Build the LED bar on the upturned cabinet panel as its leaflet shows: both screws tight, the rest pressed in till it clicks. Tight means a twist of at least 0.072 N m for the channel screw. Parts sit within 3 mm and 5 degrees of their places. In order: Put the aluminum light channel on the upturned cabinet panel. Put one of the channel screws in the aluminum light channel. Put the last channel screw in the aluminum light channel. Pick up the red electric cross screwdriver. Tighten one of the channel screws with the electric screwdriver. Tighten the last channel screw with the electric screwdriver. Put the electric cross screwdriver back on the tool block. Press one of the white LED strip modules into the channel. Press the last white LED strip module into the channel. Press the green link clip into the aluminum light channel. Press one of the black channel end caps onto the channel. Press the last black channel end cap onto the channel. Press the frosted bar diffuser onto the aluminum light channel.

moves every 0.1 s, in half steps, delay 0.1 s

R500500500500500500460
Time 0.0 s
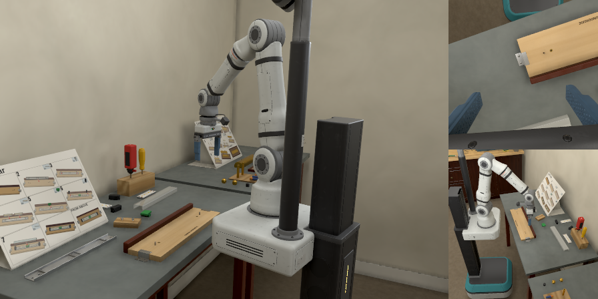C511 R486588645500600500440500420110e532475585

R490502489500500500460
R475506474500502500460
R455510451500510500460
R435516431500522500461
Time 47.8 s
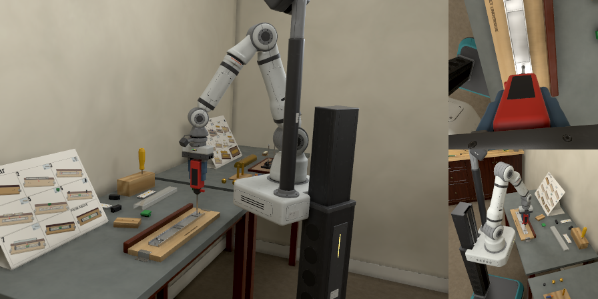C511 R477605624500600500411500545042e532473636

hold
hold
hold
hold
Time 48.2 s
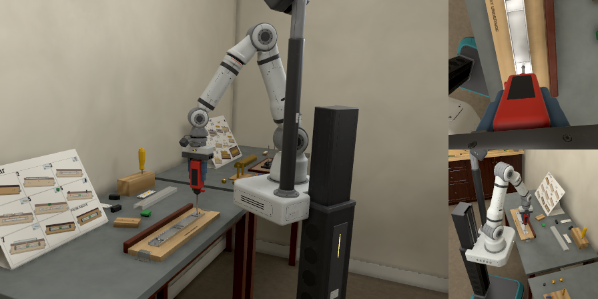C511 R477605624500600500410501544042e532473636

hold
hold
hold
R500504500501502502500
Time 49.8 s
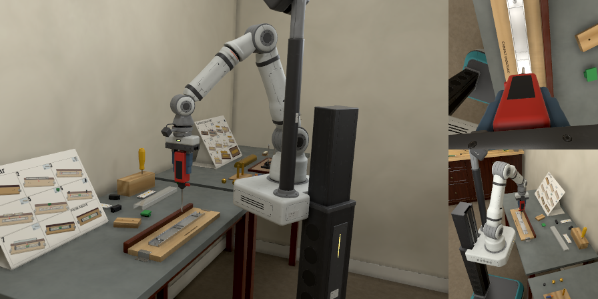C511 R464592594500600501410500544042e531475627

R454514387
R456522397500502500500
R463528411
R475530441
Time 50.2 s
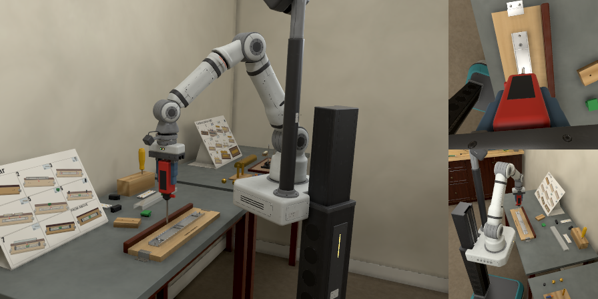C511 R454595571501600501411500545042e520483614

R486526471
R494514492
hold
R500498500
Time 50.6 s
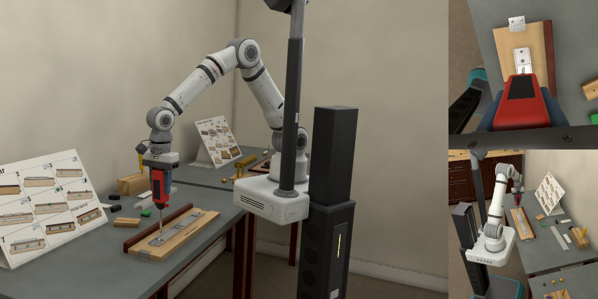C511 R451600565500600500411500546042e515489608

hold
R500500500
R496506491
R494514483498500501500
R495518485
R497516495
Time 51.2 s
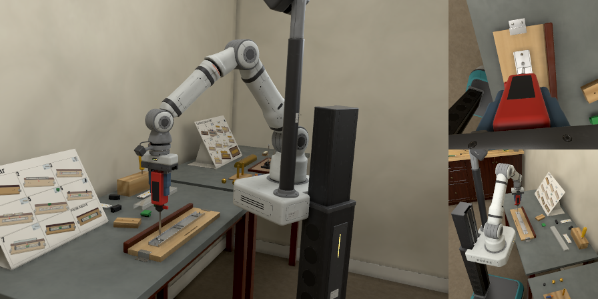C511 R451602563500600500411500546042e513490606

R500514500
R500514500
R500516500
R500516500
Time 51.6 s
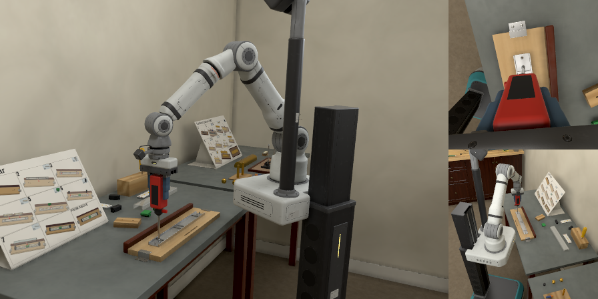C511 R450604562500600500411500546042e512491605

hold
hold
R500518500
hold
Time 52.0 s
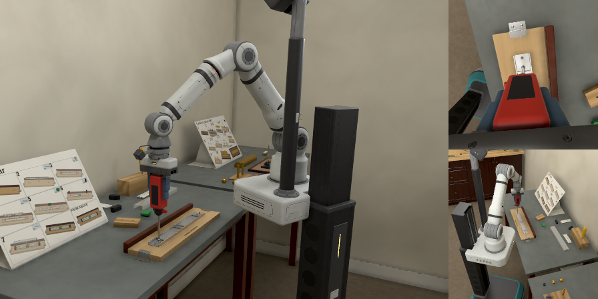C511 R450604562500600500411500545042e512491605

R500518500
hold
R500518500
hold
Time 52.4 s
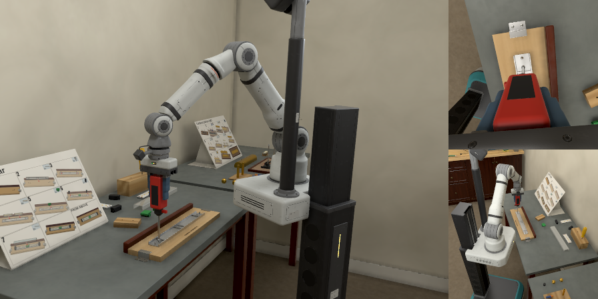C511 R450604562500600500411500545042e512492605

R500520500
hold
hold
hold
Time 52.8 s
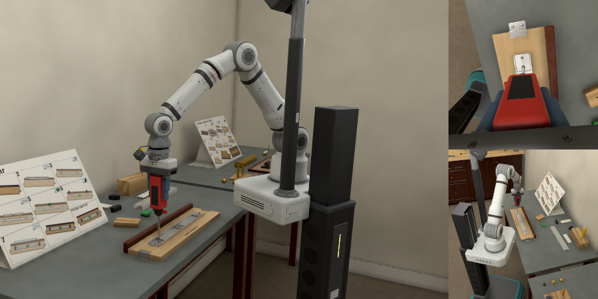C511 R450604562500600500411500545042e512492605

hold
hold
hold
R500518500
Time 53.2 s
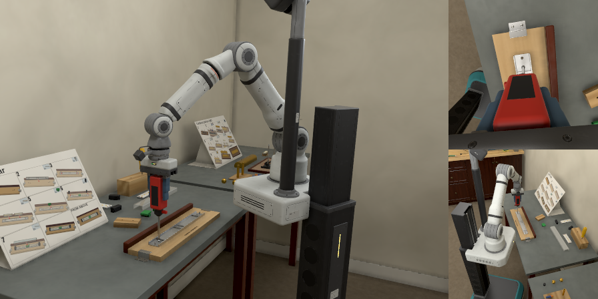C511 R450605562500600500411500545042e512492605

hold
hold
hold
hold
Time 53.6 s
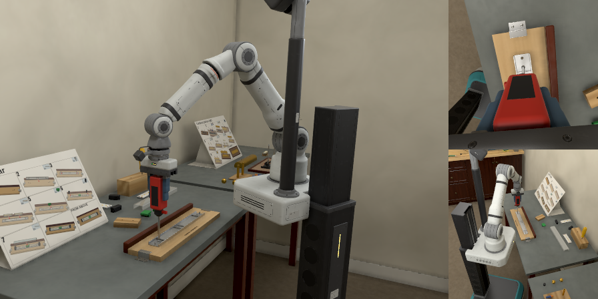C511 R450605562500600500411500545042e512492605

hold
hold
hold
hold
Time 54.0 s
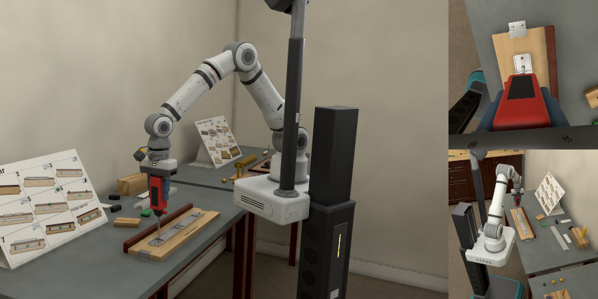C511 R450605562500600500411500545042e512492605

hold
hold
hold
hold
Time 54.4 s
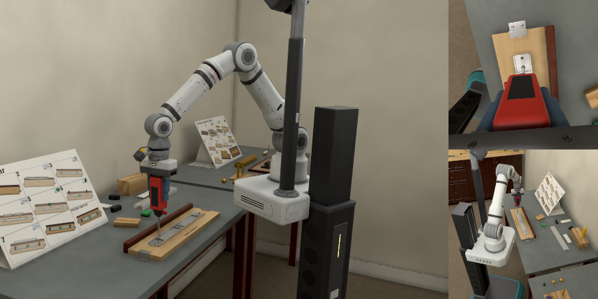C511 R450605562500600500411500545042e512492605

hold
hold
hold
hold
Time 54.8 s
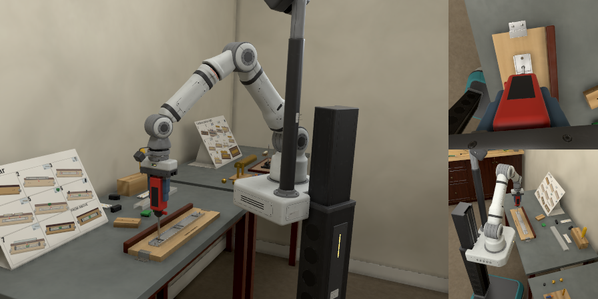C511 R450605562500600500411500545042e512492605

hold
R500512500
hold
hold
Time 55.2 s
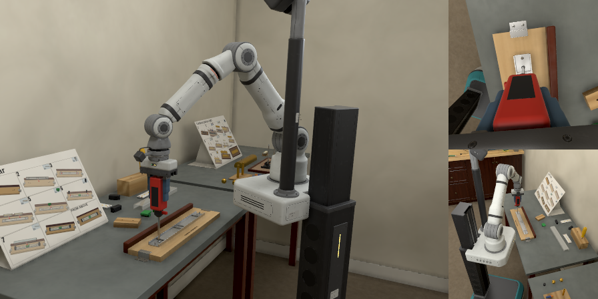C511 R450605562500600499410500543042e512492605

R500506500501502502500
R500498500500500500500
R500490500500500500500
R501478502
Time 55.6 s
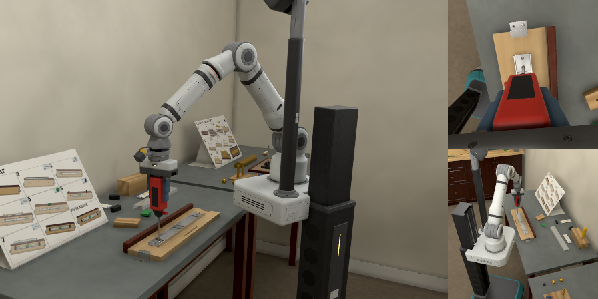C511 R450605562500600500410500543042e512492605

R500458504
R497442512
R485440538
R473438570
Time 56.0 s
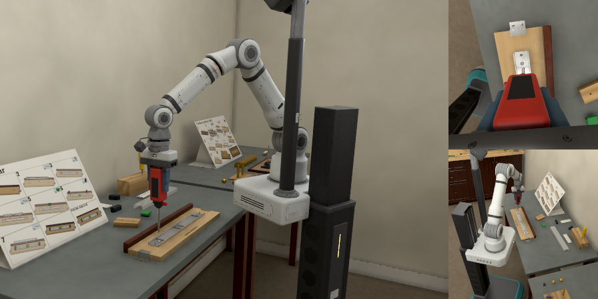C511 R450597564500600500410500543042e514489607

R465446596
R461458609
R458470613
R457476615
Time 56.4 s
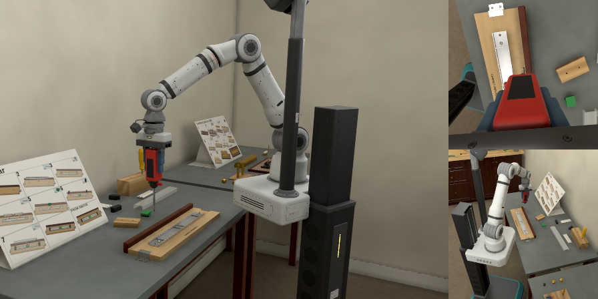C511 R442586585500600499410500543042e516484618

R458482617
R455484616501502502500
R457486615
R457488615
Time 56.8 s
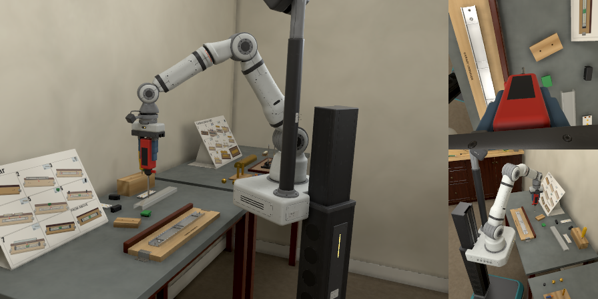C511 R433583609500600499410500544042e514482629

R457492615
R455494616
R457496615500502500500
R458496617
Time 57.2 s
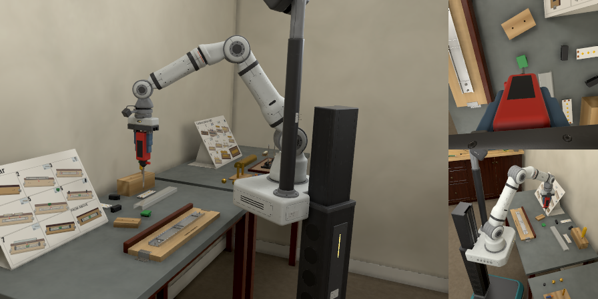C511 R424582635500600500410500544042e510484638

R455498616
R455500616
R457502615
R458502617
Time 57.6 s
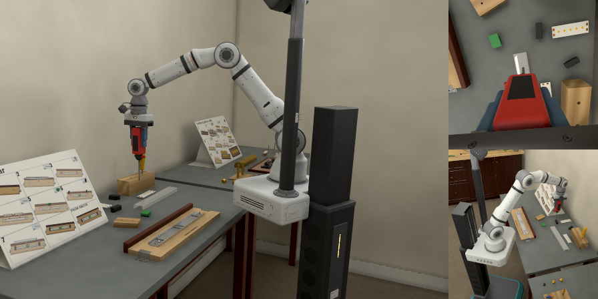C511 R415582660500600499411500545042e502490649

R457504615502502499500
R457506615
R457510615
R456512613
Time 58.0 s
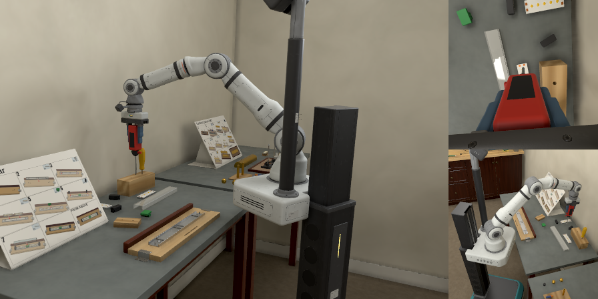C511 R406583685501600500411501546042e494500660

R460516603
R466520587
R479520559
R489518534
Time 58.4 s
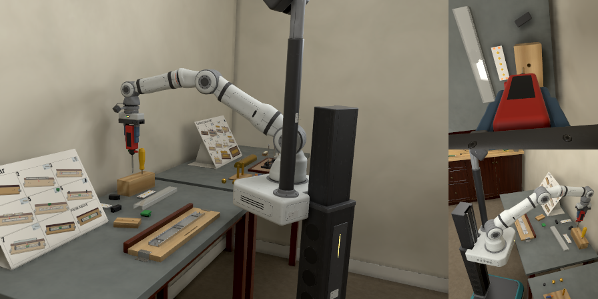C511 R398587706501600500411501546042e485516672

R496508511
hold
hold
hold
R500498500
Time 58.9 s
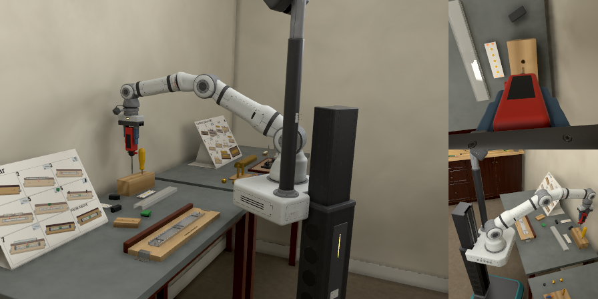C511 R397589708500600500411500546042e483520675

hold
R498502496
R494510487
R493520486
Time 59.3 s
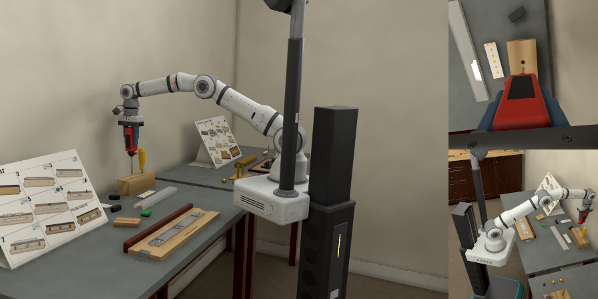C511 R397590708500600500411500546042e483521675

R498524490
R501530497
R502540499
R502552499
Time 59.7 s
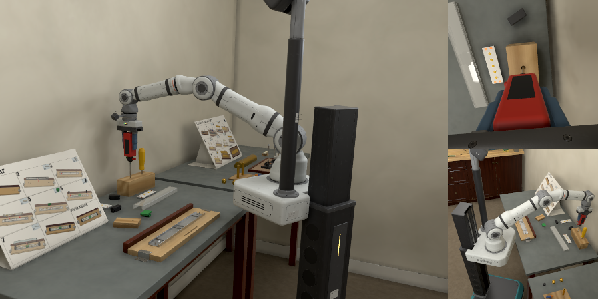C511 R396596706500600500411500546042e482522674

R499556498
R500546500
R502530499
R502516499
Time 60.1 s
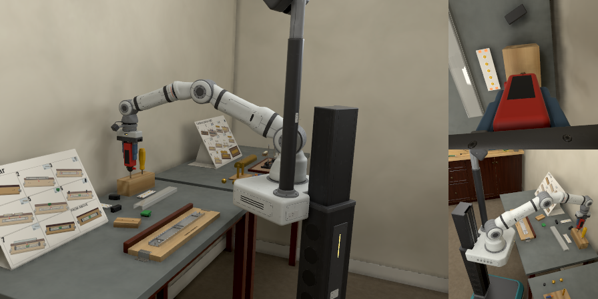C511 R396607706500600500411500546042e480526675

hold
hold
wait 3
R501496497
hold
